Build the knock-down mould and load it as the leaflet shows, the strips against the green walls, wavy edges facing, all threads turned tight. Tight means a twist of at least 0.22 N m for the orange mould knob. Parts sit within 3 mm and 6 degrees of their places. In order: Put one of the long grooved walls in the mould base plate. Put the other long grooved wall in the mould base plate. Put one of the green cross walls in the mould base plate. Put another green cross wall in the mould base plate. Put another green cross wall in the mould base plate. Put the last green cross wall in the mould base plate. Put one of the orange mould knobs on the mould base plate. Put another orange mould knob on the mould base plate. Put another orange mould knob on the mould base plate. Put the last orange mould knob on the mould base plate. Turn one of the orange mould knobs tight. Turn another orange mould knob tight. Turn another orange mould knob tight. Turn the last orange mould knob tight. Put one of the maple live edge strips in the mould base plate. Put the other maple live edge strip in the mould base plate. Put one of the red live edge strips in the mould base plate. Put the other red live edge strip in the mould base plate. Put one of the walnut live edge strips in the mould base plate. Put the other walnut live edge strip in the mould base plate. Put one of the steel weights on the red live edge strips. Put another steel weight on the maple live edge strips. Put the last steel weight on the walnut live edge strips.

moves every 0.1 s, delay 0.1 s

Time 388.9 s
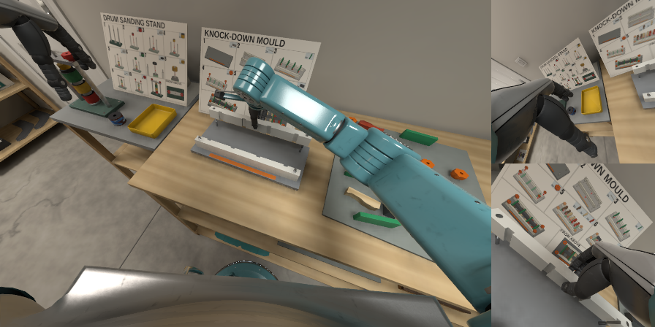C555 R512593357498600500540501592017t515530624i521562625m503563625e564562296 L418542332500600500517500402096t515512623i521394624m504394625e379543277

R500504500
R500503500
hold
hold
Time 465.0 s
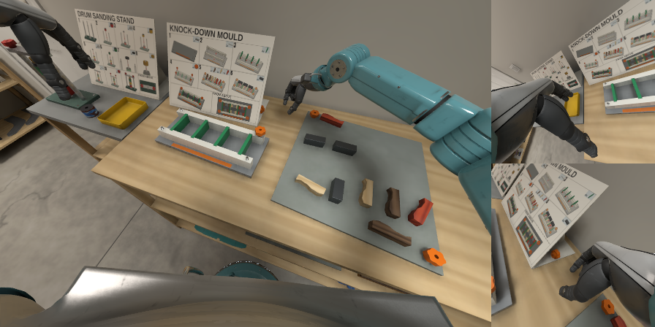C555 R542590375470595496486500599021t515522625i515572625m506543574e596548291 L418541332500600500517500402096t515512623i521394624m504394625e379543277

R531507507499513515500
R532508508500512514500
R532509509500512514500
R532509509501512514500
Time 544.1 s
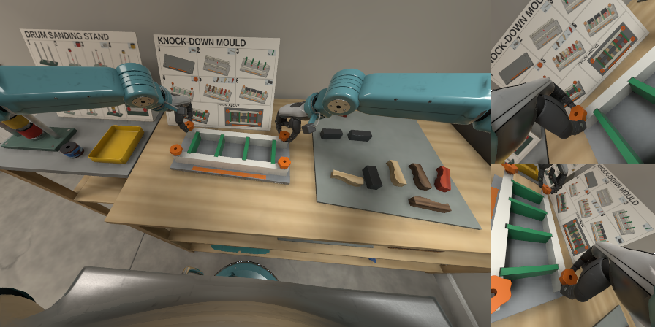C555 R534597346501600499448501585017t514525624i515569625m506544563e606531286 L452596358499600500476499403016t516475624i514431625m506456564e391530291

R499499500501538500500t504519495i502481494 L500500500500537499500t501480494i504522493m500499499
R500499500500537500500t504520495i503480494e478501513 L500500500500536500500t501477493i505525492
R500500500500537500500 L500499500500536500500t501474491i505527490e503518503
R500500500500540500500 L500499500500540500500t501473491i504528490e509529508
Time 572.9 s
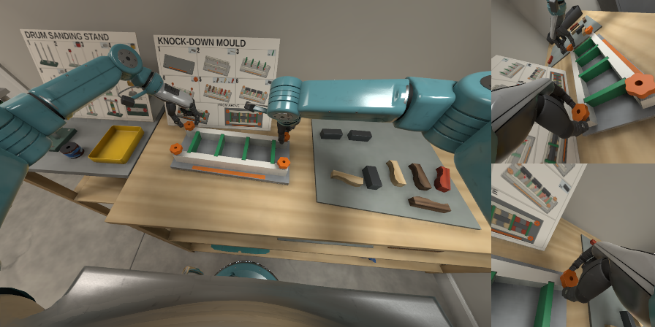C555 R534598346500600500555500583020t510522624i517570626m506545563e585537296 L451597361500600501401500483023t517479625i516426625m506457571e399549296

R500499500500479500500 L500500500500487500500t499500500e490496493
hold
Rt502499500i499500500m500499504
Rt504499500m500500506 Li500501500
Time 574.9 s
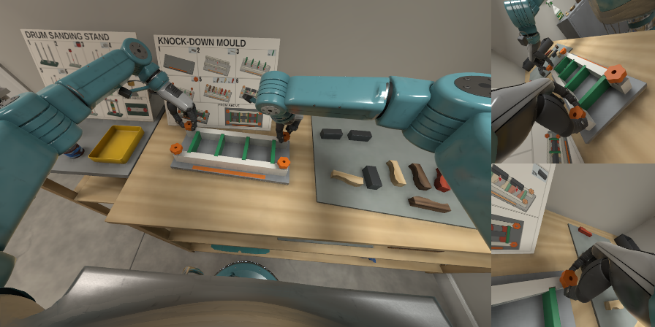C555 R534597346499600501581500559015t508526624i517568625m506544564e579539298 L452598359500600499404500527010t519472624i529438624m506456565e411548303

R500500499t504506499i499494498m500501500 Lt501492498i491504498m500499500
R500499500t497500500i500499500m500500501 Lt505505501i497492502m500500501
Rt497499500i500499500 L503497505t505506501i499491502
Rt498498500i500500499 Lt504506501i500491502
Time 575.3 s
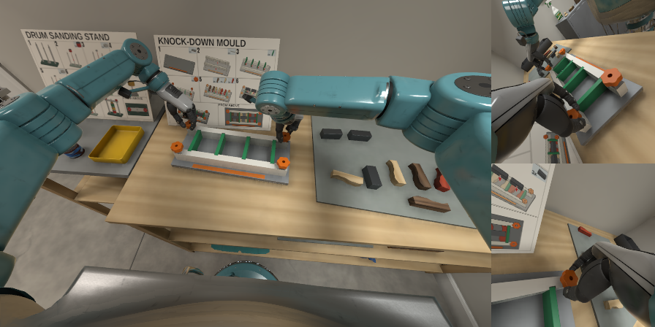C555 R534597346499600500581500559018t508524624i517571626m506544564e579539299 L452598359500600499404500528011t519472623i521436624m506456564e411548303

Ri500501499 L500499502t501504500i500495500
R500499500t500496500i500504500m500500501 Lt500504500i500495500
R500495500t504494500i499507500m500499505 L499495500t498506500i498496500m500501504
R500490500t506495500i499505500m500500506 L500489500t496505500i496497500m500500506
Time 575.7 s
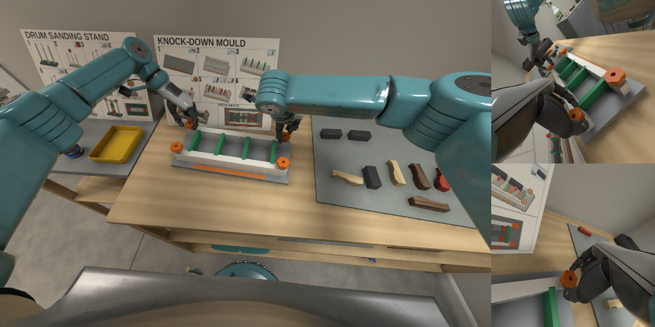C555 R534597346499600500581501559022t507521624i517573625m506544565e579538298 L452597360500600500404500528021t521478624i521428625m506456565e412548303

R500487500t506498500i499501500m500500506 L500486500t496503500i496498500m500500506
R500486500t504500500m500500505e498487501 L500487499t497501500i497499500m500500505
R500487500e499484500 L500488500t498501500i498499500
R500487500t502500500m500500502e499485500 L500487500m500500502
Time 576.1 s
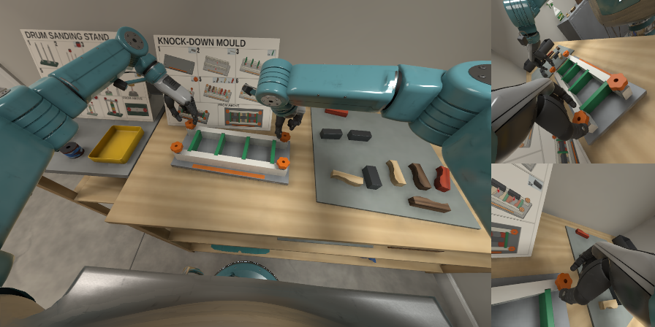C555 R534591346499600500581501559027t514518624i515576625m506543573e579535298 L452591360500600500404500527025t517481624i516426625m506457572e411546303

R500492500 L500491500
R500497500 L500497500
hold
Lm500500501
hold
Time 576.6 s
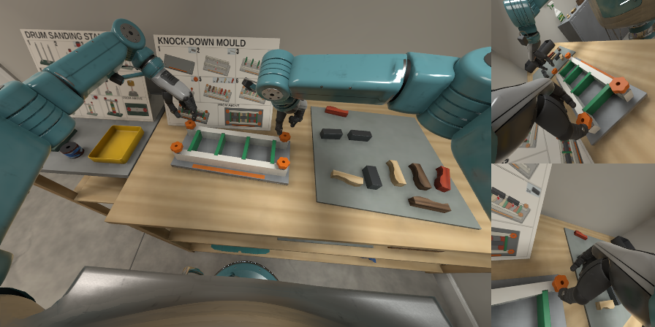C555 R534588346499600500581501559027t515518624i515576625m506543574e579531298 L452588360500600500404500527026t516482624i516425625m506457574e411544303

B495495500
B485485500
B475474500
B468466499
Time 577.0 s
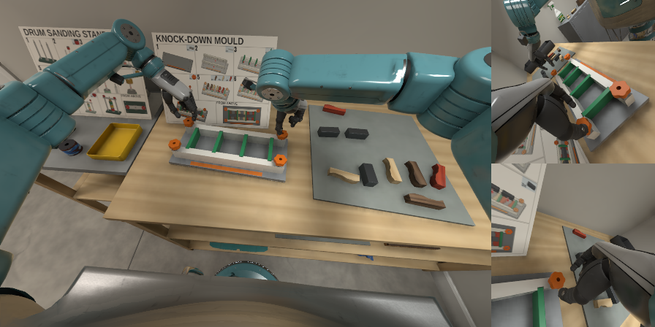C555 R535589346499600500581501559027t515518624i515576625m506543574e578531299 L453589359500600499404500527026t516482624i516425625m506457574e410544304

B467465499
B471470500
B480479500
B491490500
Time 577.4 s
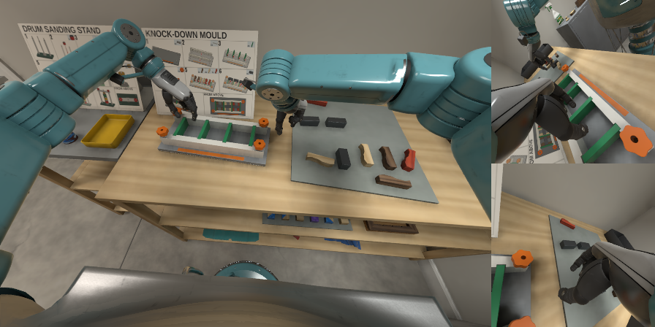C555 R534588346499600500581501559027t515518624i515576625m506543574e578531300 L452588360500600500404500527026t516482624i516425625m506457574e409544305

hold
hold
hold
hold
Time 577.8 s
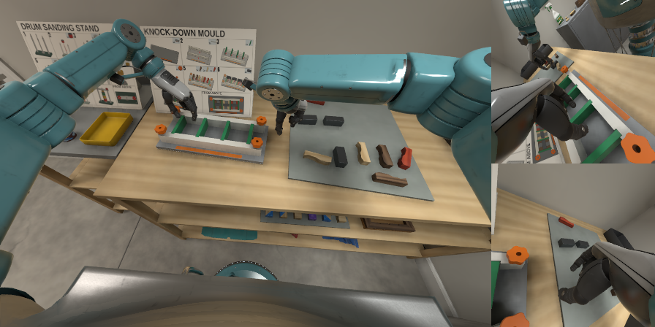C555 R534589346499600500581501559027t515518624i515576625m506543574e580531298 L452589360500600500404500527026t516482624i516425625m506457574e411544303

hold
hold
R491501497500494500500 L500491500500496500500
R481501494500486500500 L500480500500491500500
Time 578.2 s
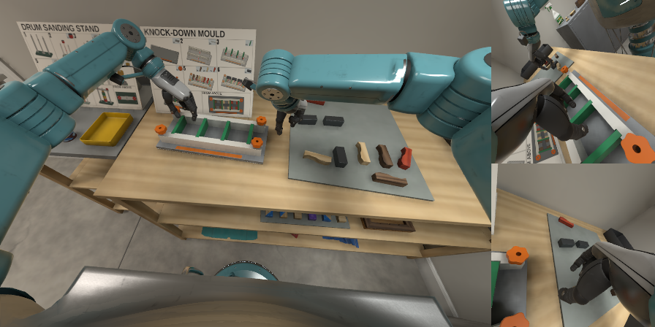C555 R534589346499600500580501560027t515518624i515576625m506543574e579531298 L452588360500600500404500527026t516482624i516425625m506457574e411544303

R473501491500478500500 L499470500500486500500
R469501490500472499500 L499465500500482500500
R468502489500469499500 L499458499500477500500
R469502489500471500500e499496500 L498453499500472500500
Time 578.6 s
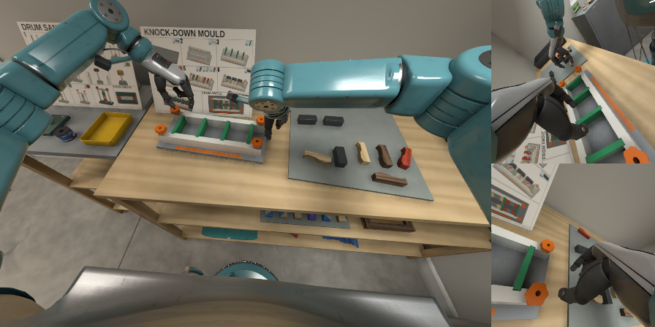C555 R522589342500600500555500583027t515518624i515576625m506543574e578531299 L452575360499600500400499504026t516482624i516425625m506457574e405540301

R474502491500477500500 L497452499500469499500e478478486
R480502493500484500500 L497453498500468499500e480477485
R488502496500491501500 L496455498500468500500
L494457498500468500500
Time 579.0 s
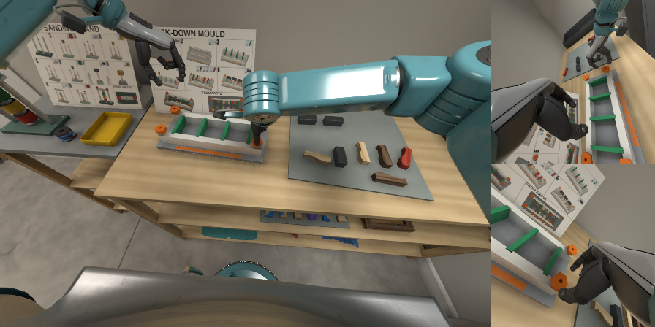C555 R512590339501600500528500596027t515518624i515576625m506543574e576530299 L451555359500600500408500460026t516482624i516425625m506457574e396532295

L493459497500467499500
L490460496500467499500
L486463494500467500500
L481469492500467500500
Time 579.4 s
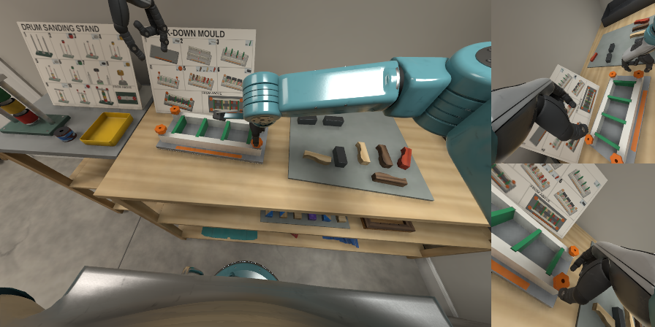C555 R512590339500600500526500596027t515518624i515576625m506543574e576530299 L447537358500600500437500422026t516482624i516425625m506457574e392523290

L475485490500467500500e488487484
L471503489500468500500
L475520490500468500500
L482531493499467500500
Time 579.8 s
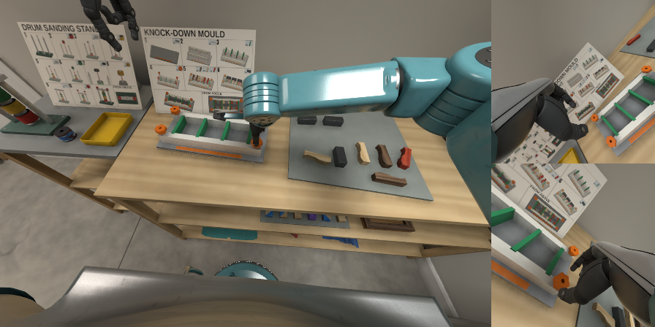C555 R512590339500600500527500596027t515518624i515576625m506543574e576530299 L436534354500600501480501402026t516482624i516425625m506457574e387518284

L488538495499467500500
L492541497500468500500
L494542497500468500500
L495543498500467500500e507508510
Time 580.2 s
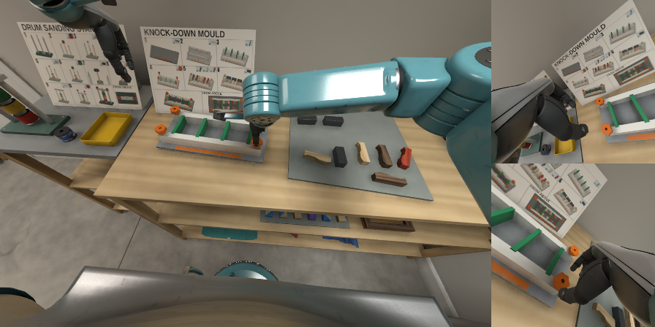C555 R512590339500600500527500596027t515518624i515576625m506543574e576530299 L431550352500600500527500404026t516482624i516425625m506457574e384523282

L496546499500467500500e510509513
L497547499500468500500
L498548499500470500500
L499547499500472500500
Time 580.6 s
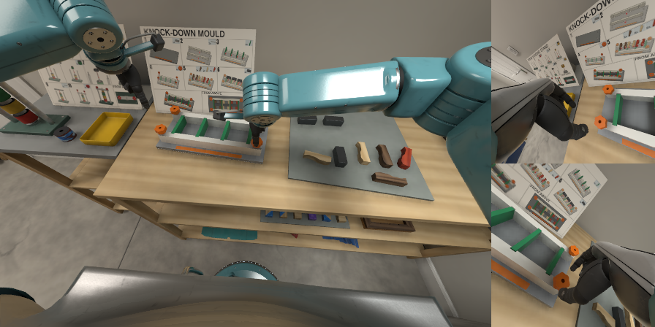C555 R512590339500600500527500596027t515518624i515576625m506543574e576530299 L430569351500600500568500427026t516482624i516425625m506457574e388527287

L499542499500477500500
L499535500500482500500
L500527500500488500500e510509508
L500521500500493500500
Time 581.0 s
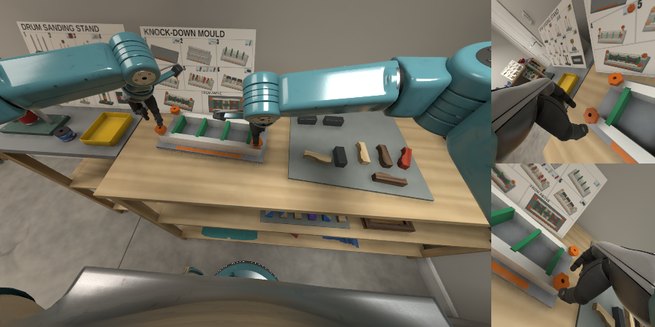C555 R512590339500600500527500596027t515518624i515576625m506543574e576530299 L429586350500600500588500452026t516482624i516425625m506457574e393535293

L500512500500497500500
L500505500
hold
hold
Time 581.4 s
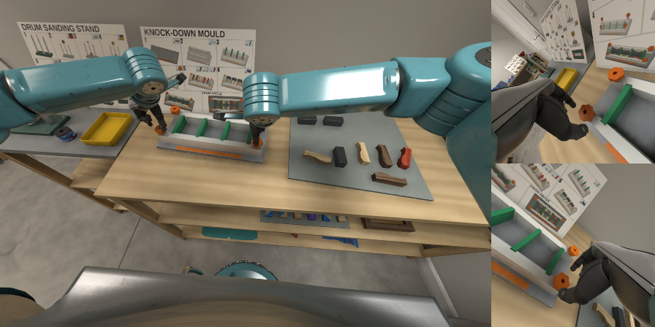C555 R512590339500600500527500596027t515518624i515576625m506543574e576530299 L429590351500600500590500456026t516482624i516425625m506457574e395537294

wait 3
R499504500500478500500t500502500i500498500 L500503505500498500500t500499500i500501500
R497508500500455499500t501509499i501491499m500500499 L500507510500496500500t500491499i501508499m500500498
R499510499500445500500t500502500i500498500m500500501e539503488 L501509508500496501500t500498500i500502500m500499500
R500509499500445500500t500510499i500491498m500500498e534501488 L500509503500496501500t500491499i501509499m500500498
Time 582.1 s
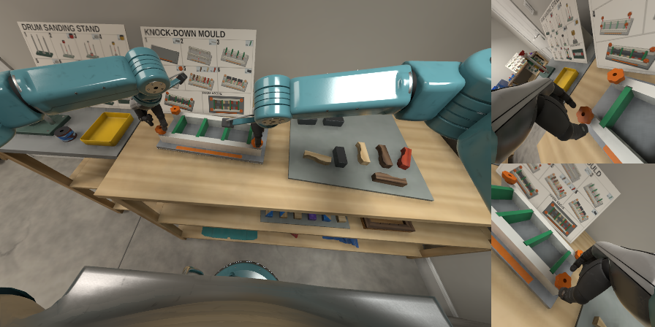C555 R511592339501600500496500600023t515520624i516573625m506543574e583531297 L429592353500600500591500458023t516480624i516427625m506457574e397538296

R500507499500450501500t499497501i499504501m500500501e524496490 L499508500501496500500t499503501i499496501m500500501
R500506500500457501500e513495494 L500507500500497500500
R501506501500461501500t500495501i500504501e507502497 L500507500500497500500t499505501
R501504502500462501500t500498500 L500504500500497500500
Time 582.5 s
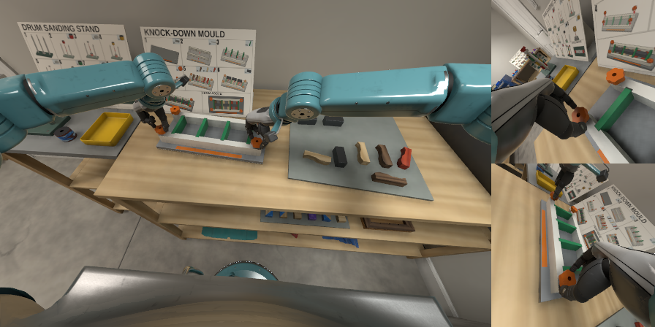C555 R511595338501600500431501572021t515522624i515573626m506543574e593530294 L429595354500600500593500463022t515478624i516427626m506457574e398539297

R500501502500463501500 L500501500500497500500t500501500
R500500501501462500500e493529503 L500500500500497500500
R499500500500457500500i500499500 L500500500500497500500
R500501499500453500500 L500500500500497500500
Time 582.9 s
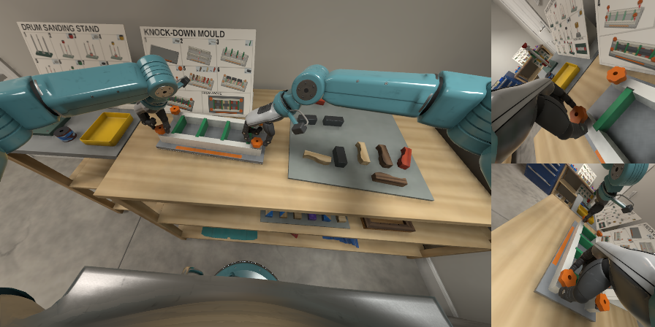C555 R511596339501600500403501526024t515520624i515574626m506543574e592538294 L429596354500600500595500468024t515480625i515426626m506457574e399540297

R499500500500449500500 L500500500500496500500
R499500500500446500500 L500500500500496500500e503495502
R499500499500449500500 L500500500500496500500e503493502
R500500500501454499500 L499500500500497500500e503494502
